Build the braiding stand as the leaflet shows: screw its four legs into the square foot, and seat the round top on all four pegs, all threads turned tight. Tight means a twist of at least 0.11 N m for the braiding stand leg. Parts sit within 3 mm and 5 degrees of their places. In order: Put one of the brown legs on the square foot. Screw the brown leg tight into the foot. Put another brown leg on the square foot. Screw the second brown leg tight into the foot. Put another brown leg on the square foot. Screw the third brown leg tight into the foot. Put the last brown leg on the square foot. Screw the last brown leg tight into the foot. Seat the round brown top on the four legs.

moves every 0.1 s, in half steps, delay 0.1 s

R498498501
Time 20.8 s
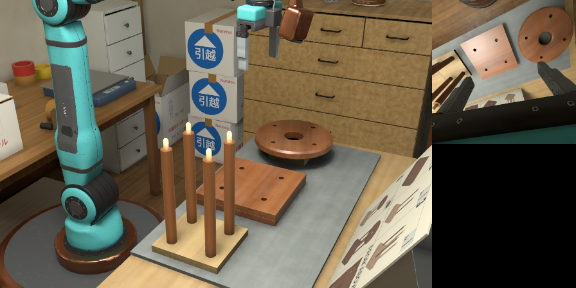C527 R525588527500600500562500579110

E503510
E511533
E520558
E524571
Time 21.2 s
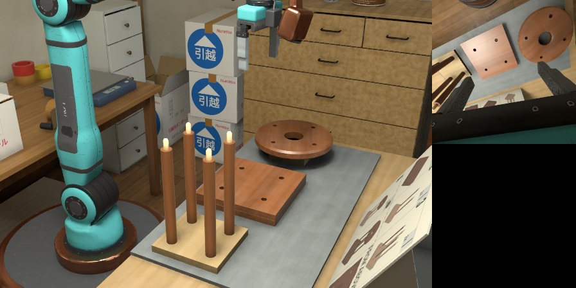C527 R525588527500600500562500579110

E520560
hold
hold
hold
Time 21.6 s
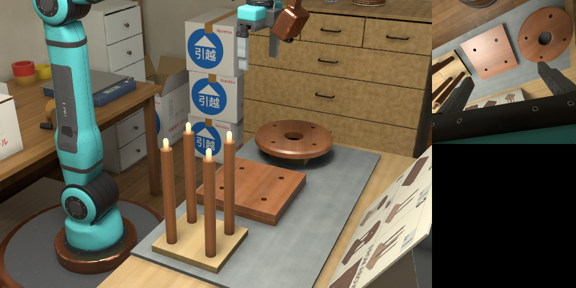C527 R525588527500600500562500579110

hold
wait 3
R489498489500486500460
R477500474500468500460
R460504448500438500460
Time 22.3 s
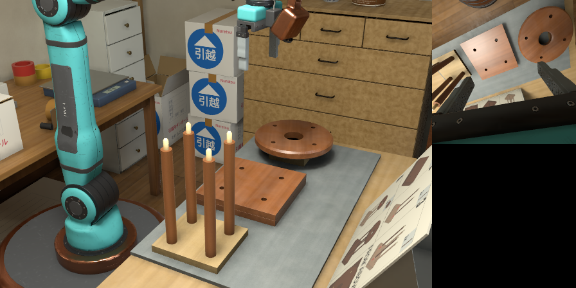C527 R524588526500600500557500582085

R442506423500412500460
R428508403500396500478
R418510391500388500500
R413510384500386498500
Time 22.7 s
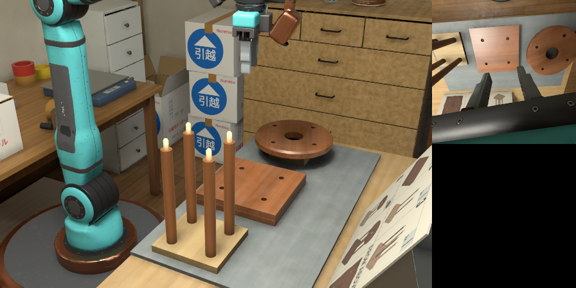C527 R516589515500600500517500599045

R410510382500384500500
R411512381498384500500
R410512380498384500500
R412512384497384501500
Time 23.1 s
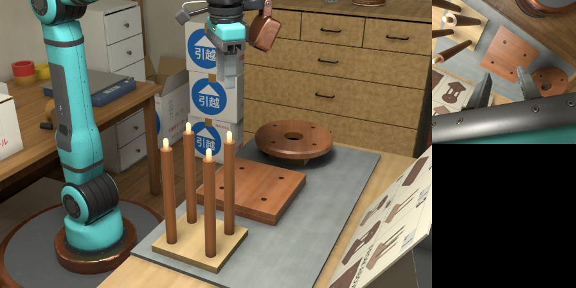C527 R502591496501600501456500590045

R415510387499382502500
R425510402499392502500
R441506424498412501500
R461504449498438501500
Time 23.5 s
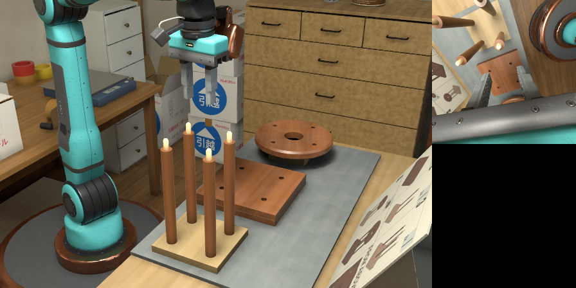C527 R489593478501600501410500543045

R478500473
hold
hold
hold
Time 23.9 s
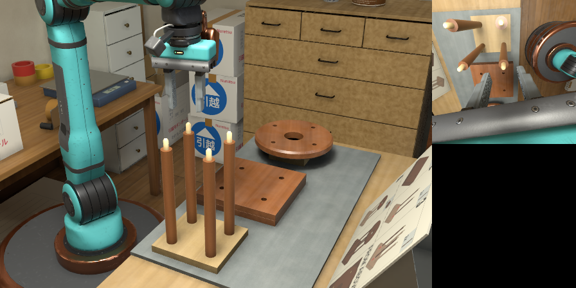C527 R486593474500600500404500529045

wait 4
R497496505
hold
hold
hold
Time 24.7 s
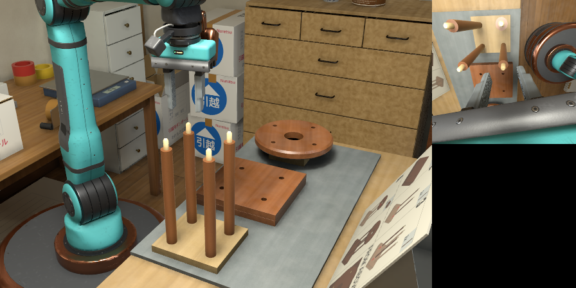C527 R486593474500600500404500529045

hold
R501508502
R503522503
R504548505
R504568505
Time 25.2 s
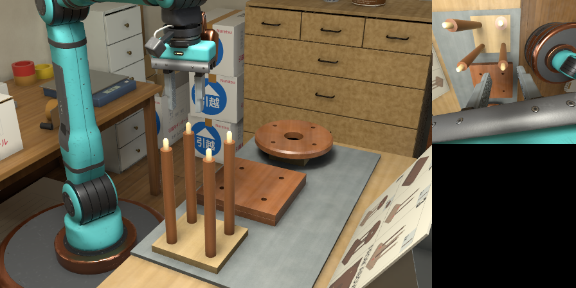C527 R486596474500600500404500529045

R504580505
R501582504
R501568504
R499550502
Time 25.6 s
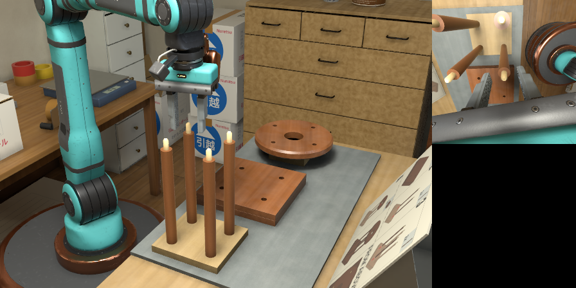C527 R487608475500600500404500529045

R499528502
hold
hold
R499500502500500500460
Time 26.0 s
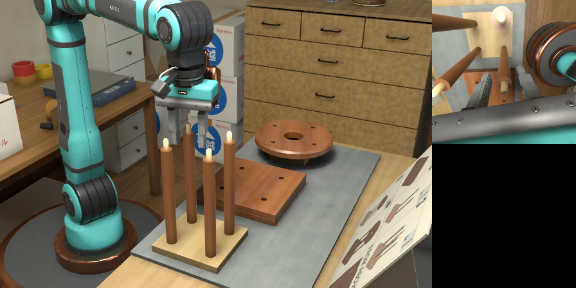C527 R487613475500600500404500529045

R499498502500500500460
R499498502500500500460
hold
hold
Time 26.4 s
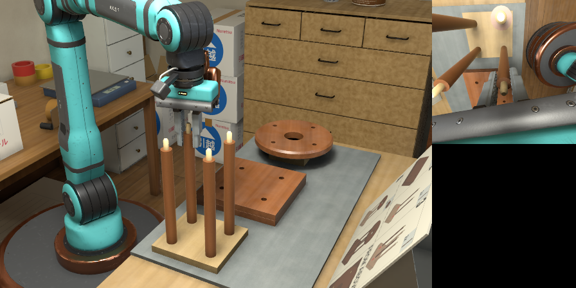C527 R487613475500600500404500529021

hold
R499482502500498500500
R499464502500496500500
R501434504500484500500
R509414510500472500500
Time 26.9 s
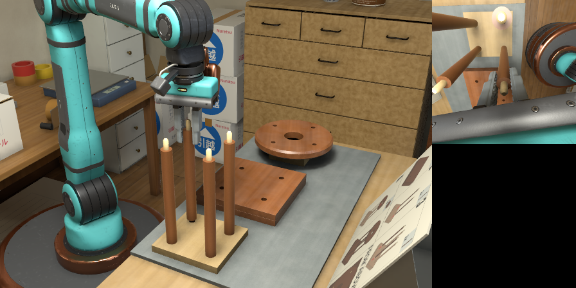C527 R487609475500600500404500526021

R532414524500454500500
R557428544500440500500
R588454566500432500500
R613474585500428500500
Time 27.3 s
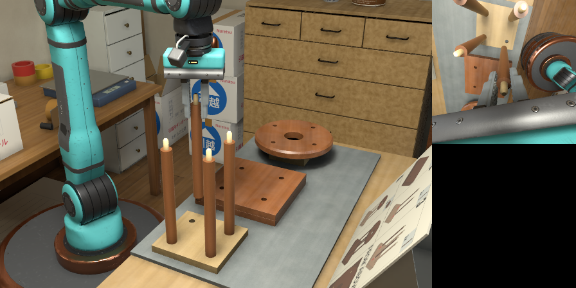C527 R497597482499600500400499493021

R628490596500426498500
R635496602500426498500
R635500603500424498500
R634500603503426499500
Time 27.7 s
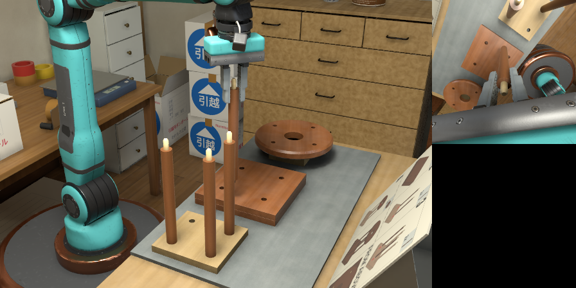C527 R515596495500600499409499459021

R630500597503426499500
R618500591503432499500
R593500572501444498500
R567500554501458498500
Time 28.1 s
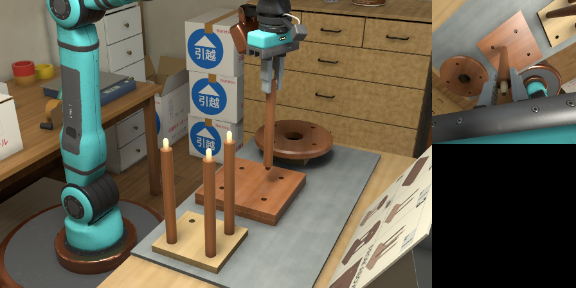C527 R534596509499600500430500428021

R538500530
R519498515500486500500
hold
R500498503500498500500
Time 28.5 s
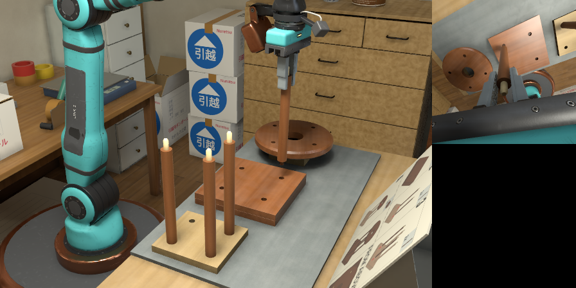C527 R539597513500600500439500421021

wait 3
R497496500
R496496498
hold
hold
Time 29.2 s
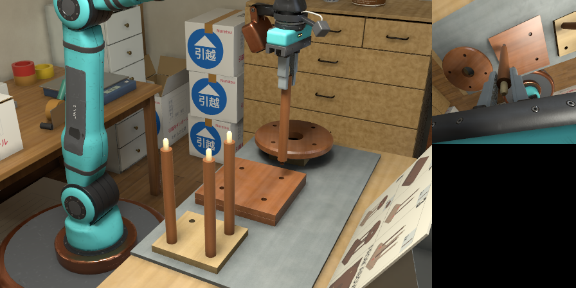C527 R539597513500600500439500421021

hold
hold
R497510500
R497524500
R497536500
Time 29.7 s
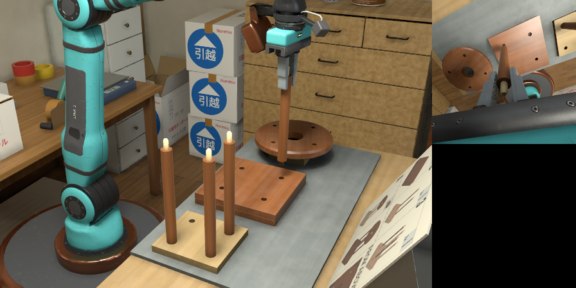C527 R539597513500600500439500421021

R498542501
R500538500
R498532501
R498520501
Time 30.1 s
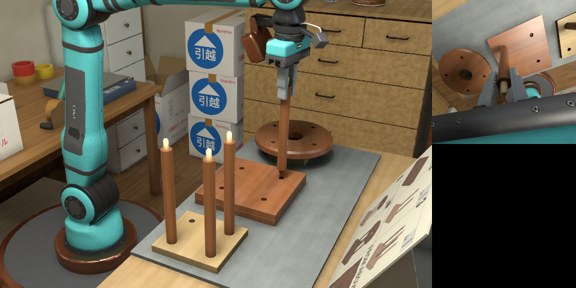C527 R539604513500600500439500421021

R496514501
R496510501
R496506501499508498500
R497504500500546500500
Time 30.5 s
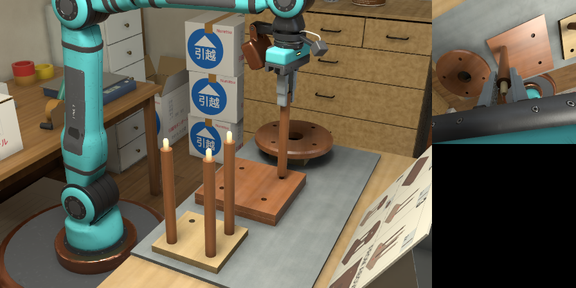C527 R539607513500600500439500421021

R497504500500592500500
R497504500500628500500
R497504500500646500500
R497504501500652500500
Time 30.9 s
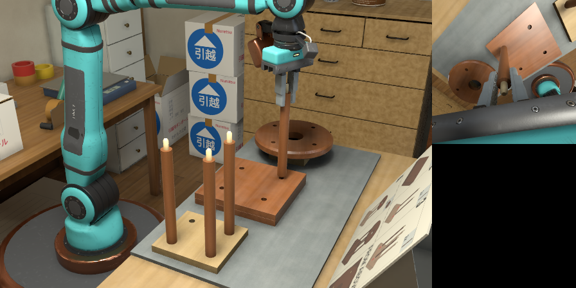C527 R539607513500600500410500457021

R497504501500654500500
R498504500500654500500
R498504500500654500500
R498504501500654500500
